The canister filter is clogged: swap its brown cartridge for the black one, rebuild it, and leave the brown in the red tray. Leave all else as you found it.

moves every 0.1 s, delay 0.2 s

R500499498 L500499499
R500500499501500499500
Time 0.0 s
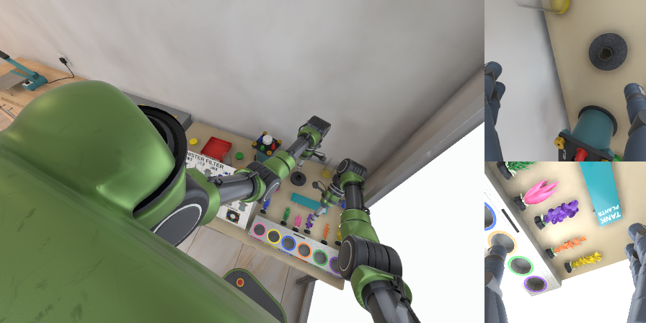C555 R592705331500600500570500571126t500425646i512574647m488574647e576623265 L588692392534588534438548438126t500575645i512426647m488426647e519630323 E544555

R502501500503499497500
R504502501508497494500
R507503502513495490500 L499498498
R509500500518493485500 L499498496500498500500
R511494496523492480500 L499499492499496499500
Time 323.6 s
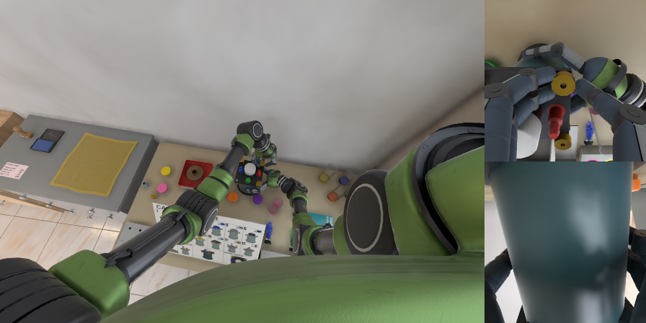C563 R516725343402519511489499401099t500445645i512561646m488561646e557652262 L531702352500600500595500470020t500519646i512481647m488483647e474634282 E486563

Lt500489496i500508498m500506498
hold
L499500501500503500500
L499500501500510500500t500491497
L499500500500516500500
L499500501500521500500t500490497i500508498m500506498
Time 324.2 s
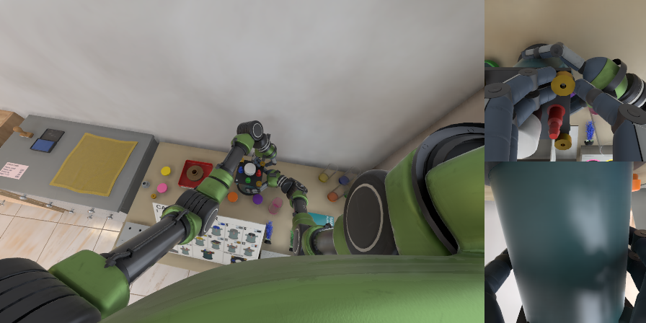C563 R516725343402519511489499401099t500445645i512561646m488561646e557652261 L531702352500600500595500469017t500517645i512482646m488484646e474634282 E486563

L499500500500522500500t500489496i500509497m500507498
L499500501499523500500t500488495i500511496
L500500501499523500500t500487495m500507497
L500500501499523500500
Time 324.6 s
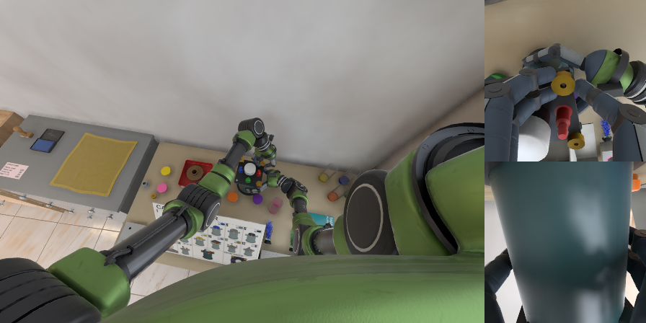C563 R516725343402519511489499401099t500445645i512561646m488561646e557652261 L531702351500600500585500447016t500517645i512482646m488485646e477631286 E486563

L500500501500521500500
L500500501500516500500
L500500501500512500500
L500500501500509500500
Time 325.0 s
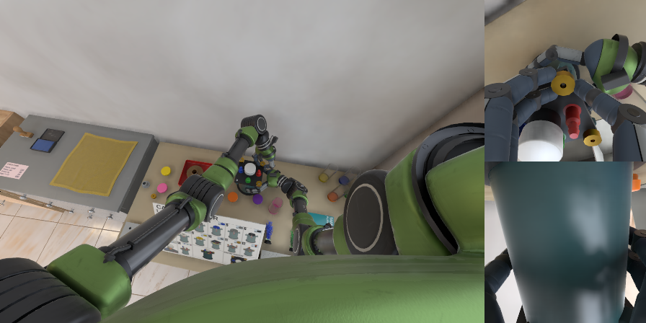C563 R516725343402519511489499401099t500445645i512561646m488561646e557652262 L531702351500600500571500429016t500517645i512482646m488486646e479626290 E486563

L500500501500508500500
R500500501500500500500 L500500501500499500500
hold
hold
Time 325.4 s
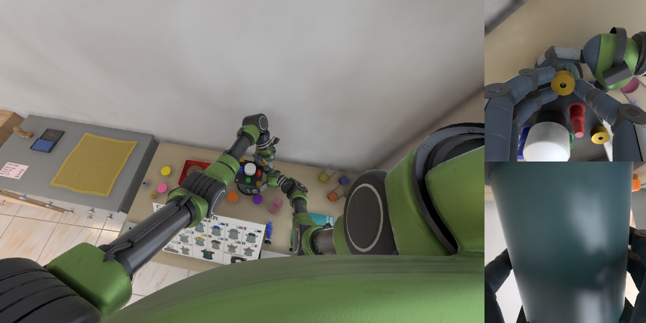C563 R516725343402519511489499401099t500445645i512561646m488561646e557652261 L531702351500600500565500424016t500516645i512482646m488486645e480625292 E486563

hold
R500501500 L500500500
Lt500490496i500509497m500505498
R500503500 Lt500496499i500503499m500502500
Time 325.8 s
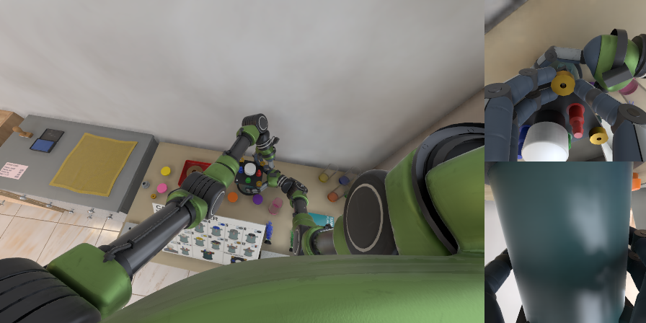C563 R516724343402519511489499401099t500445645i512561646m488561646e556652260 L531702351500600500567500426016t500516645i512482646m488486645e480625290 E486563

R500504500 L500499500t500501500i500499500m500499500
R500506500 Lt500502500i500498500m500498500
R501507500 L500497500t500503500i500497500m500497500
R501509500 L500492500t500504500i500496500m500496500
R501510500 L499484500t500506500i500495500m500492500
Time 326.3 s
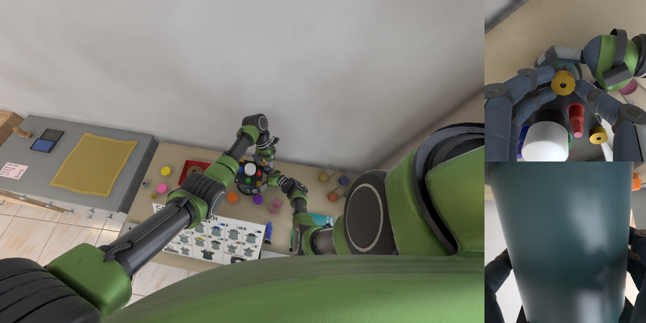C563 R516724343402518511489499401099t500445645i512561646m488561646e557652261 L531702351500600500567500426019t500518645i512480647m488484646e480626290 E486563

L496471499501500499500i500497500m500493500
L490458498502499499500t500504500
L477455496505497497500
L463459492508494495500
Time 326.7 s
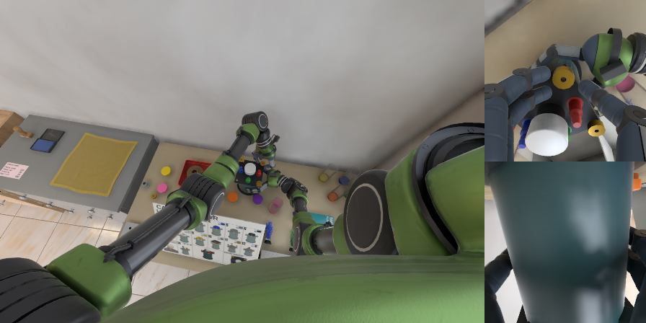C563 R516725344402518511489499401099t500445645i512561646m488561646e557652263 L531698351500600500567500426031t500524645i512476647m488477646e479627290 E486563

L448471488511492493500
L436483485514490492500
L430492484515490493500
L427498484515489494500
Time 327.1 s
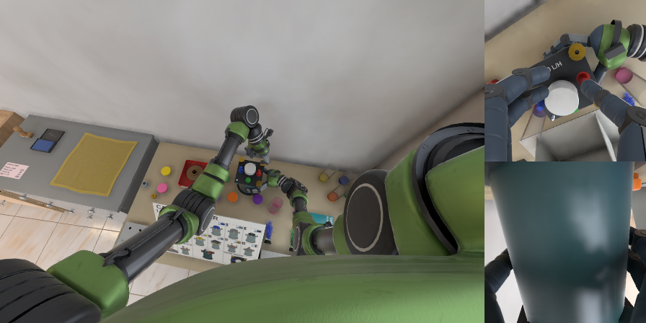C563 R516725344402517511489499401099t500445645i512561646m488561646e557652263 L522684350505600508571502430034t500526645i512475647m488475646e470636281 E486563

L427500484514489495500
L428501484513488496500
L428501484511489498500
L429501485510489499500
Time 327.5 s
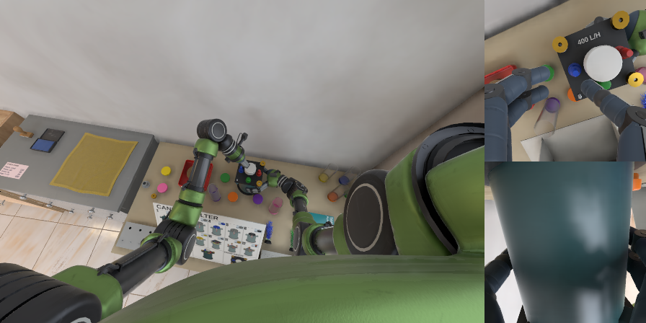C563 R517725344402518511489499401099t500445645i512561646m488561646e557652263 L497682345511596527580507440034t500526645i512475647m488475646e455649258 E486563

L429501486507489501500
L429501486505488502500
L429501487502488503500
L430504487500488504500
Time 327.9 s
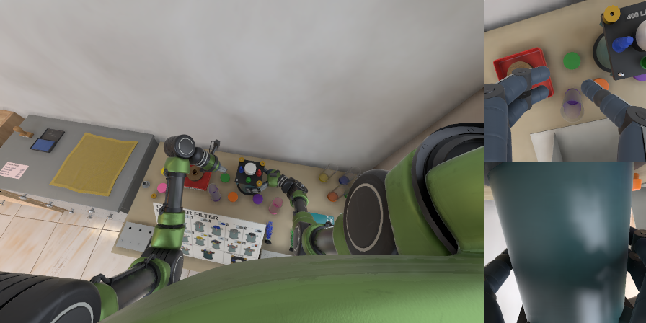C563 R517725344402518511489499401099t500445645i512561646m488561646e557652263 L474682341509592538587511451034t500526645i512475647m488475646e449651244 E486563

L431512487497488504500
L434522488495489504500
L438533489492489504500
L442542490491490503500
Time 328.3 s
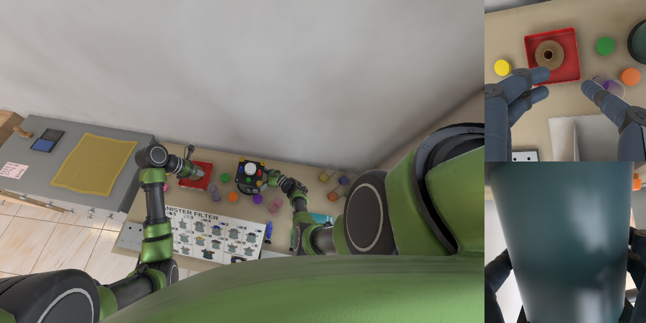C563 R517725344402518511489499401099t500445645i512561646m488561646e557652263 L451684337501592539592514463034t500526645i512475647m488475646e448652240 E486563

L445548491490491502500
L447551491490491501500
L448552491489492500500
L448552491488492500500
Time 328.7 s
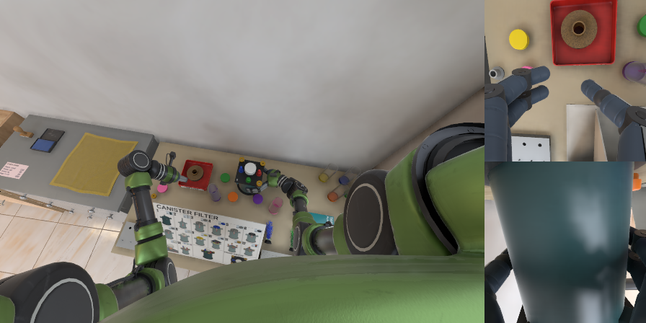C563 R517725344402518511489499401099t500445645i512561646m488561646e557652263 L432697333495595530595514472034t500526645i512475647m488475646e446652242 E486563

L447551491487492498500
L446548492486491497500
L445544492486491496500
L447539491487491496500
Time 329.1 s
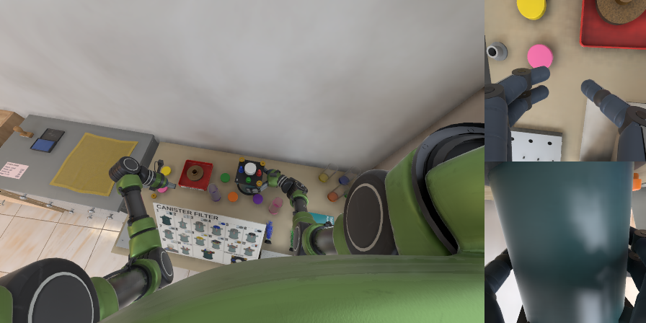C563 R517725344402518511489499401099t500445645i512561646m488561646e557652263 L415713330495598517597509478034t500526645i512475647m488475646e440650250 E486563

L456531492489493496500
L468522494492495497500
L481512497495497498500
hold
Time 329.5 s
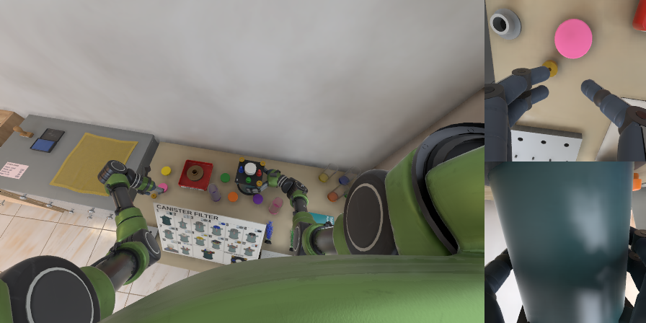C563 R517725344402518511489499401099t500445645i512561646m488561646e558652263 L400726327499600503599502487034t500526645i512475647m488475646e430646261 E486563

hold
hold
hold
hold
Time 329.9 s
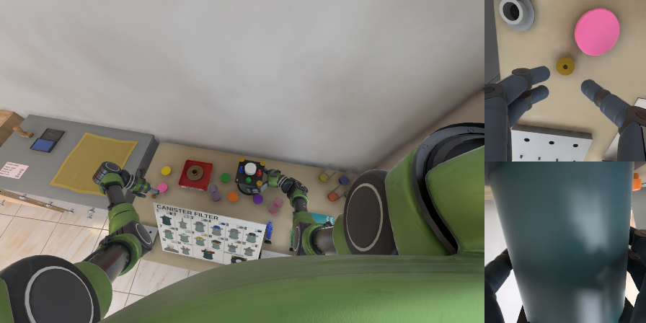C563 R517725344402518511489499401099t500445645i512561646m488561646e557652263 L396728326500600500599500489034t500526645i512475647m488475646e427645263 E486563

hold
hold
L502500502
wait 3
L501506503
L501513504
L501522504
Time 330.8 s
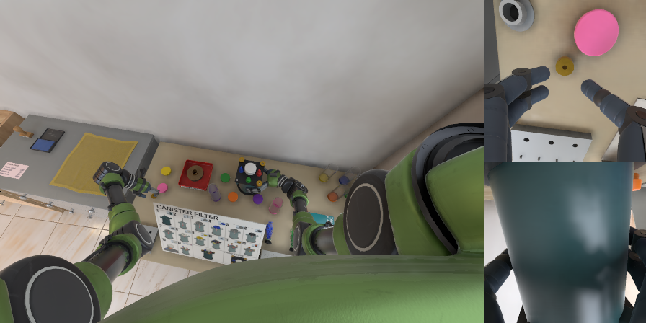C563 R517725344402518511489499401099t500445645i512561646m488561646e557652263 L396728326500600500599500489034t500526645i512475647m488475646e428645263 E486563

L501528503
L501526501
L501520501
L501512501
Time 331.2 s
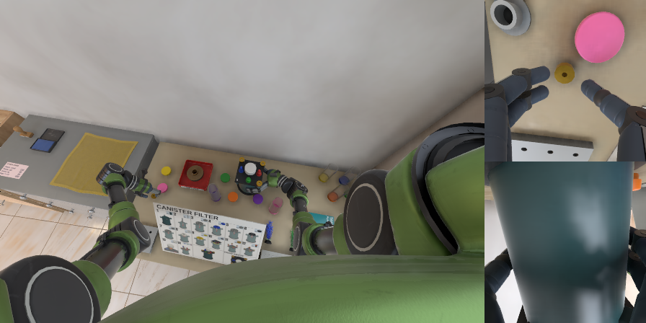C563 R517725344402518511489499401099t500445645i512561646m488561646e557652263 L396734327500600500599500489034t500526645i512475647m488475646e425643267 E486563

hold
hold
hold
hold
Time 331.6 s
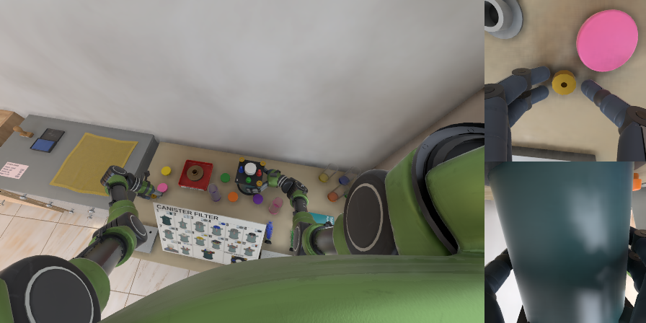C563 R517725344402518511489499401099t500445645i512561646m488561646e558652263 L396738327500600500599500489034t500526645i512475647m488475646e424642268 E486563

Lt500492500i500508500m500507500
Lt500489500i500512500m500511500
Lt500490500m500511500
Lt500496499i500504499m500503500
Lt500491495i500508496m500504497
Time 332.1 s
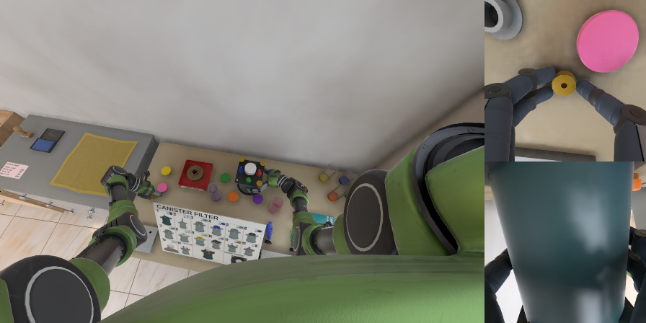C563 R517725344402518511489499401099t500445645i512561646m488561646e558652263 L396738327500600500599500489020t500519646i512482647m488482646e424642268 E486563

Lt500484492i500512494m500509496
L501497501i500513495m500510496
L502491501t500488495
L508479502501501501500t500489496m500509497
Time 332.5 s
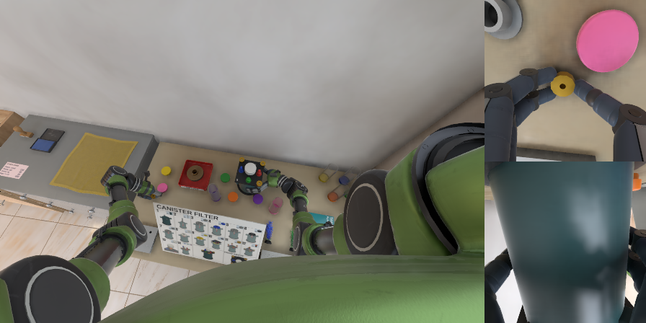C563 R517725344402518511489499401099t500445645i512561646m488561646e558652263 L396738327500600500599500489016t500516644i512482646m488483645e424642268 E486563

L519465502503502502500
L531453502506503503500
L542446502508504504500t500488496i500514495m500510497
L549444502510504504500t500486494i500515494m500511496
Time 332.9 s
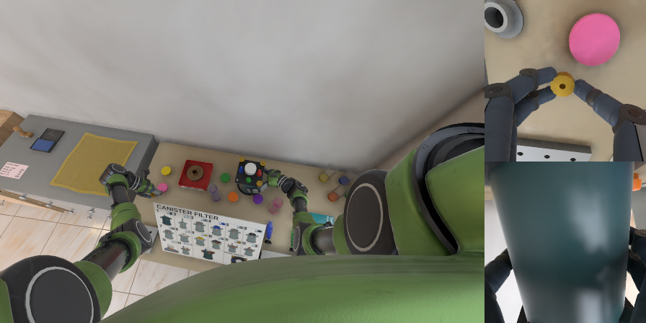C563 R517725344402518511489499401099t500445645i512561646m488561646e558652263 L399731327499600502599502487016t500516644i512482646m488484645e427644264 E486563

L554444502510505503500t500484493i500517493m500513495
L556445502511505502500t500482492m500513495
L557447502510505501500t500483493
L560451503510505500500
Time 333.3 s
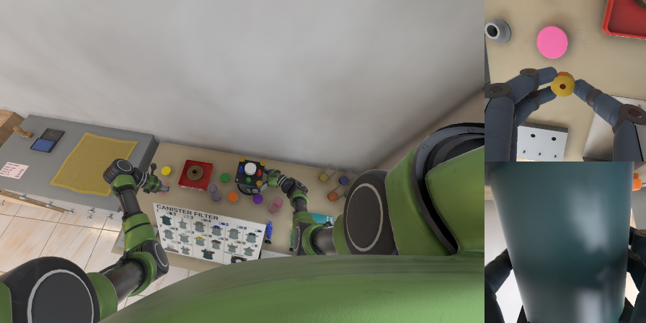C563 R517725344402518511489499401099t500445645i512561646m488561646e557652263 L413714328495599513598507483016t500516644i512483646m488484645e439650251 E486563

L563456504509506499500
L567466504507507498500
L571478504505507497500
L573489504502507496500
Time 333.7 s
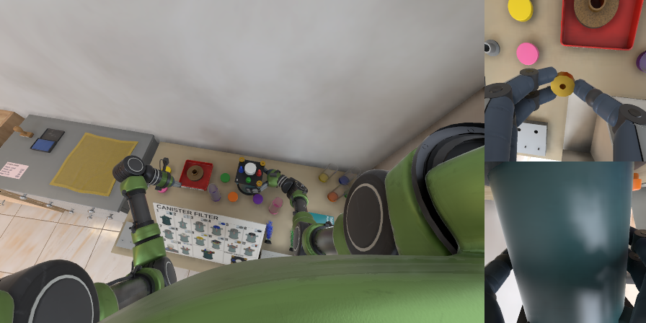C563 R517725344402518511489499401099t500445645i512561646m488561646e557652263 L432698328495597524597510479016t500516644i512483646m488484645e447652240 E486563

L575496505499507495500
L575499506496507496500
L576500506493507496500
L576501506491507498500
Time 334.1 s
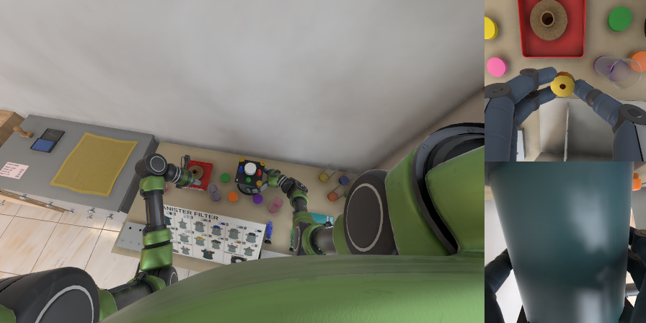C563 R517725344402518511489499401099t500445645i512561646m488561646e557652263 L455694329500597526596507472016t500516644i512483646m488484645e449652236 E486563

L576501507488507499500
L574501507486507501500
L572500507485507502500
L563500506487506503500
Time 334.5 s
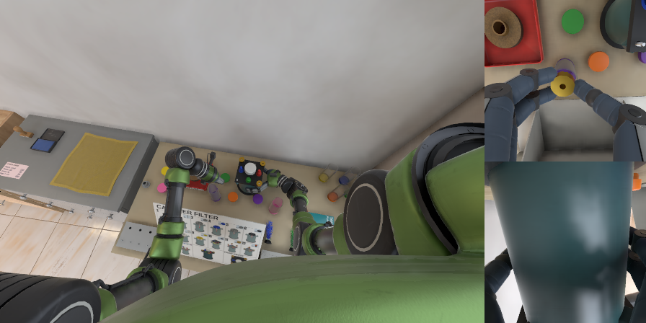C563 R517725344402518511489499401099t500445645i512561646m488561646e557652263 L481694330503599514593502463016t500516644i512483646m488484645e451651245 E486563

L549500505490504503500
L533501503493503502500
L518501502
L508502502
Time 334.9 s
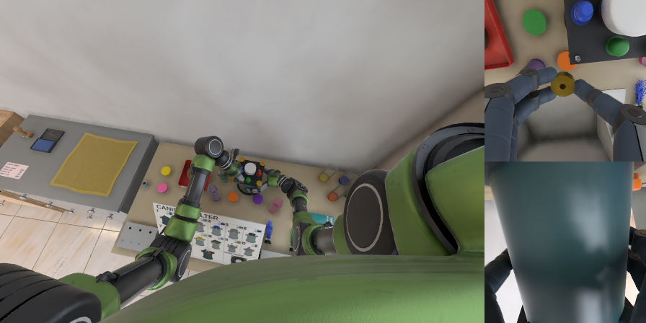C563 R516725344402518511489499401099t500445645i512561646m488561646e557652263 L497694330500600502591501458016t500516644i512483646m488484645e455649254 E486563

L502505502
L501506502
hold
hold
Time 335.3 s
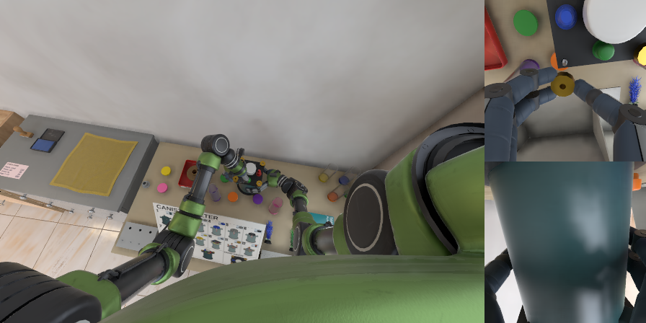C563 R517725344402518511489499401099t500445645i512561646m488561646e557652263 L500695331500600500590500457016t500516644i512483646m488484645e457649258 E486563

L500501501
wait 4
L500501501
Lt500484494i500518493
hold
hold
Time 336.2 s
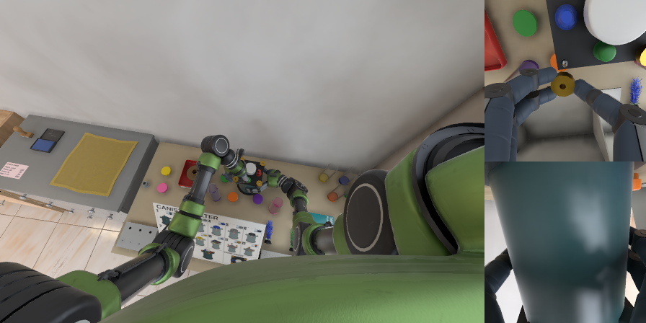C563 R517725344402518511489499401099t500445645i512561646m488561646e557652263 L500696330500600500590500457016t500516644i512483646m488484645e457649257 E486563

L500501502500500501500
L502501504501500502500
L503502506502500504500
L505503507503500504500
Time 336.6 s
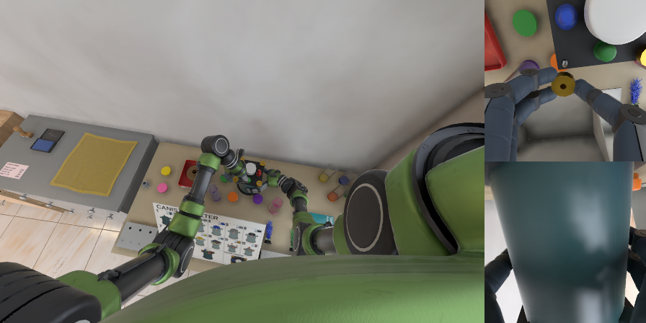C563 R517725344402518511489499401099t500445645i512561646m488561646e557652263 L500696331500600500590500457016t500517644i512483646m488484645e457649257 E486563

L504504507
L503506506
L502507504
L502507503
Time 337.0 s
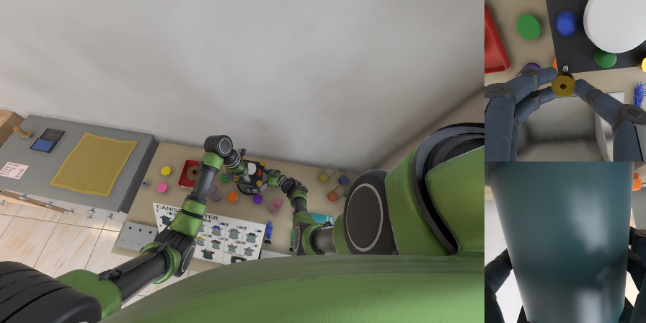C563 R516725344402518511489499401099t500445645i512561646m488561646e557652263 L501697332496600503590505457016t500517644i512483646m488484645e458648258 E486563

L501507502
L501507502
L500507501
L500507501
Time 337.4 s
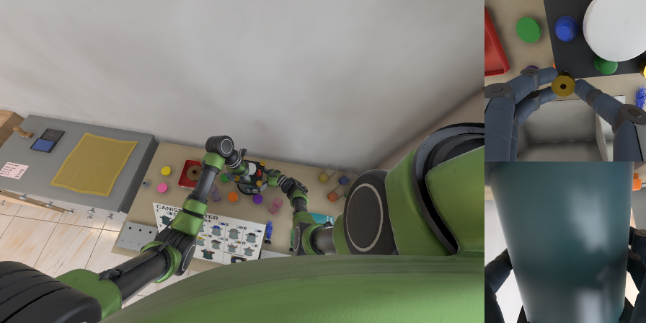C563 R517725344402518511489499401099t500445645i512561646m488561646e557652263 L502699333496600503590505457016t500517644i512483646m488484645e458648259 E486563

L500506501
L500506501
L500505501
hold
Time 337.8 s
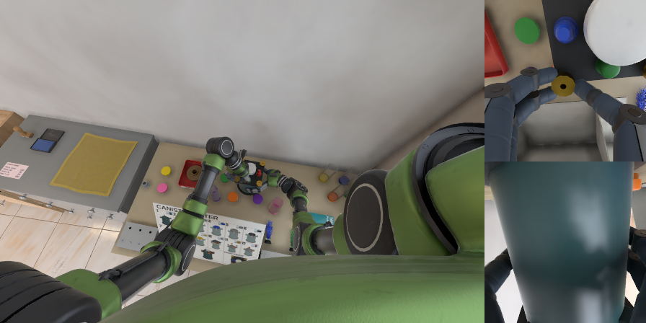C563 R517725344402518511489499401099t500445645i512561646m488561646e557652263 L502701333496600503590505457016t500517644i512483646m488484645e458648259 E486563

hold
L497501502498498498500t500486494i500515494m500511496
L494501503497498496500t500494498i500506498m500505499
L491500505496498496500t500501500i500499500m500499500
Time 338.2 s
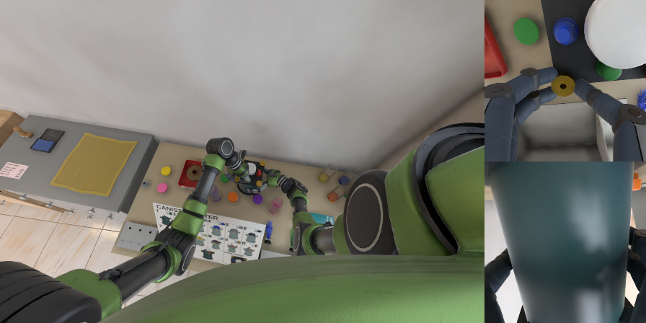C563 R516725344402518511489499401099t500445645i512561646m488561646e557652263 L502701333496600503590505457016t500517644i512483646m488485645e458648259 E486563

L487501504t500501500i500498500m500498500
L481501499t500501499i500496500m500496500
L475502493t500499499i500495500m500495500
L470502495t500501499i500491501m500491501
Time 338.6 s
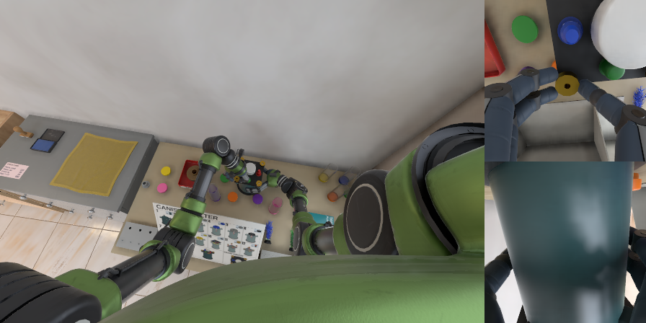C563 R516725344402518511489499401099t500445645i512561646m488561646e557652263 L500701334500600500591500459024t500524646i512483646m488484645e457648260 E486563

L471502503t500499499m500492501
L480500516t500500499m500494501
L492501525t500501500
L508500527
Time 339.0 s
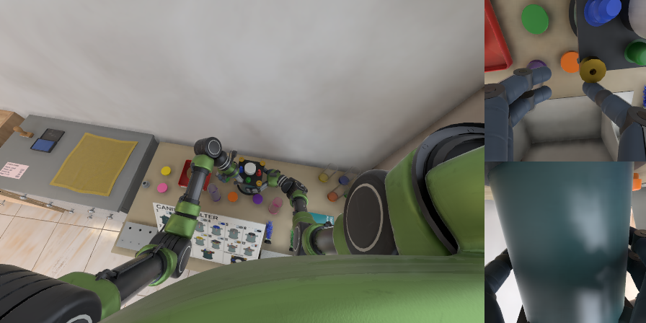C563 R516725344402518511489499401099t500445645i512561646m488561646e557652263 L492701332500600500591500459034t500527645i512476647m488477646e455649257 E486563

L520500526m500499500
L528501516t500504502m500499500
L530502503t500508502
L522502488t500511503
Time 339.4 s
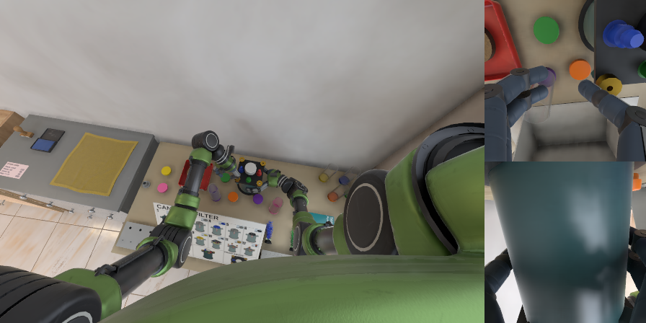C563 R517725344402518511489499401099t500445645i512561646m488561646e558652263 L493701340500600499591500459030t500521643i512474647m488474646e457646265 E486563

L510502476t500512503
L494502471t500511502
L481502472t500506501
L474502485500500500500t500500499
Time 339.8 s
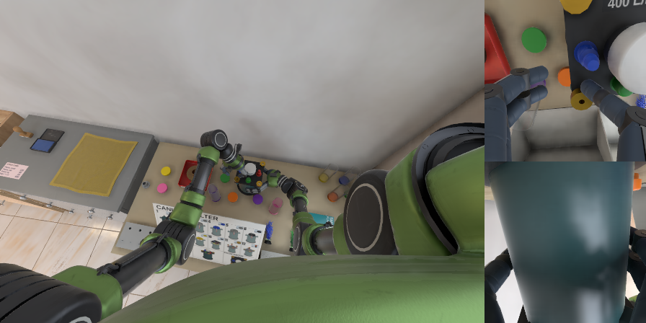C563 R516725343402517510489499401099t500445645i512562645m488561646e557652262 L499701338500600500591500459039t500529646i512474647m488473646e458647263 E486563

L473501499t500497500
L482501514t500495499
L493501524t500494499
L508501528t500494499
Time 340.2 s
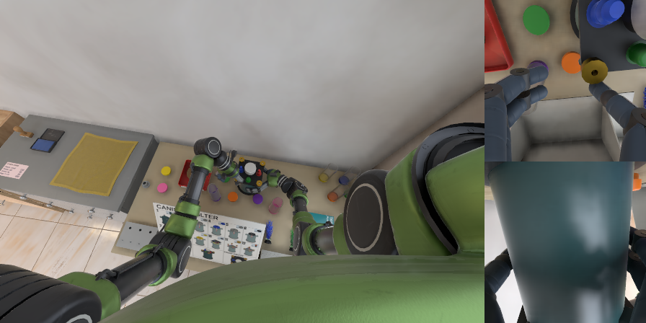C563 R517725344402518511489499401099t500445645i512562646m488561646e557652264 L492701332500600500591500459044t500535646i512474647m488473646e455649257 E486563

R501510499 L521500527
L529501517
L530502503t500506502
L522502487t500509502
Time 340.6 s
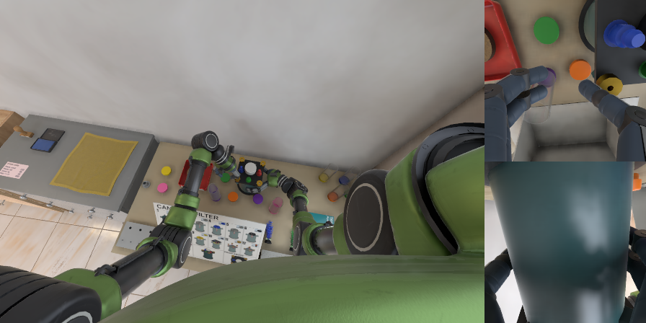C563 R517725344402518511489499401099t500445645i512562645m488561646e558652264 L493701340500600500591500459031t500521644i512474647m488473646e457646265 E486563

L511502475t500510502
L495502471t500510502
L481503472t500505501
L473502485
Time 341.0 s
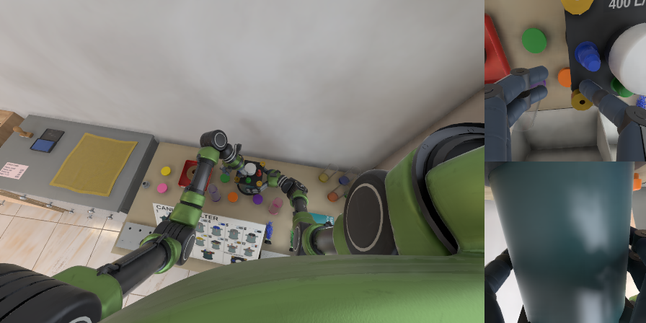C563 R516725343402517510489499401099t500445645i512562645m488561646e557652263 L499701337500600500592500460041t500531646i512474647m488473646e457648260 E486563

L473501499t500496499
L481501514t500495499
L493501524t500494499
L508501527t500495499
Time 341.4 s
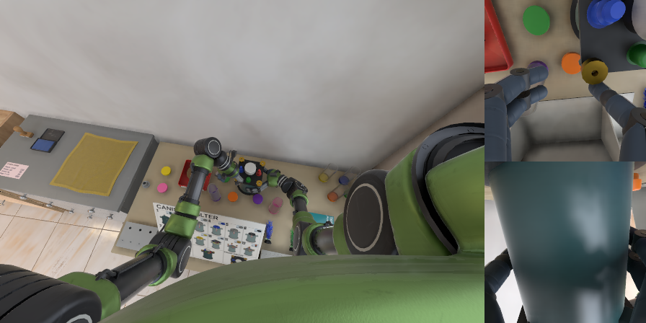C563 R517725344402518511489499401099t500445645i512561645m488561646e557652264 L491702333500600500591500459043t500533646i512474647m488473646e455649258 E486563

L521500527
L529501516
L530502503t500506502
L522502487t500508502
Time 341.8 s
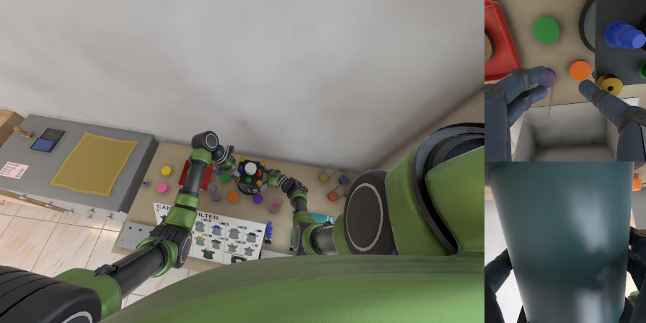C563 R517725344402518511489499401099t500445645i512562645m488561646e558652264 L493702340500600500591500459031t500522644i512474647m488473646e457646265 E486563

L511502475t500510502
L495502471t500509502
L481503471t500505501
L473502484t500499500
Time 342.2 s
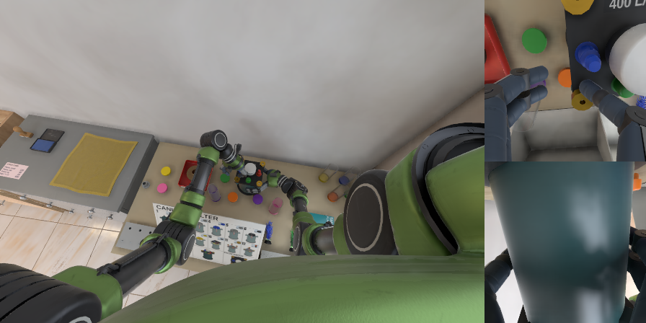C563 R516725343402517510489499401099t500445645i512562645m488561646e557652263 L499701337500600500592500460041t500531646i512474647m488473646e457647261 E486563

L472502498t500496500
L481501514t500495499
L493501524t500495499
L509501527t500495499
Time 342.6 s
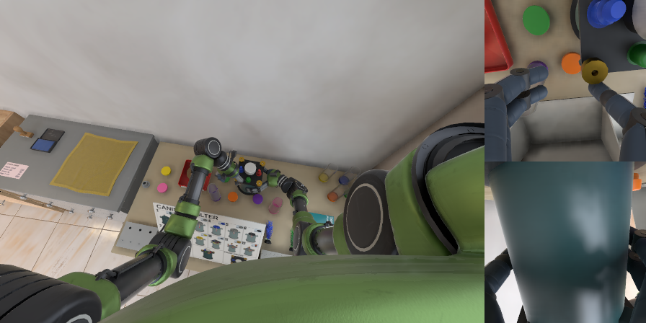C563 R517725344402518511489499401099t500445645i512561645m488561646e557652264 L492702332500600500591500459043t500534646i512474647m488473646e455649257 E486563

L521500526
L529501516
L531502502t500506501
L528502485t500508502
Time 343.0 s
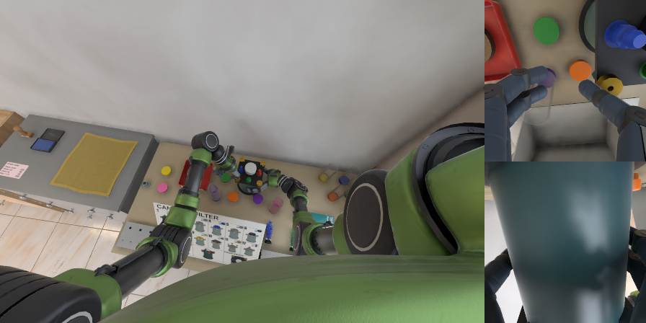C563 R517725344402518510489499401099t500445645i512562645m488561646e558652264 L493702340500600500591500459031t500521644i512474647m488473646e457646265 E486563

L523502472t500510502
L514502473t500510502
L507502481t500506501
Lt500501500
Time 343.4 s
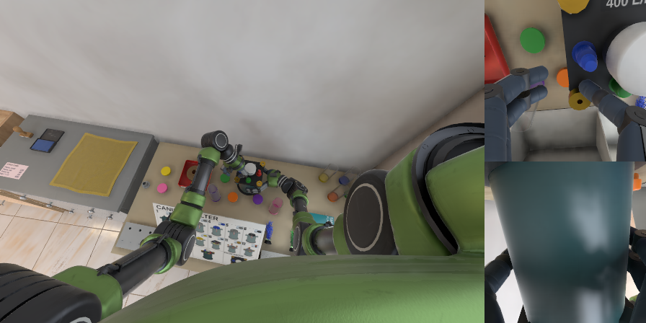C563 R516725343402517510489499401099t500445645i512562645m488561646e557652263 L500702338500600500591500460036t500527645i512474647m488473646e458647263 E486563

Lt500498500
Lt500497499
hold
hold
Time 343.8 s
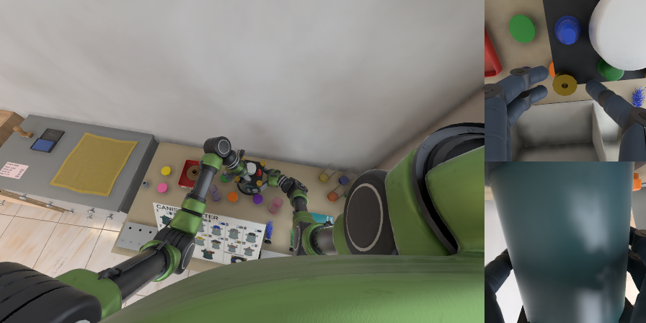C563 R517725344402518510489499401099t500445645i512562645m488561646e557652263 L502702333500600500591500459040t500530646i512474647m488473646e458648259 E486563

L488500498t500499500
L476500497
L470500496
L472500499
L478501505
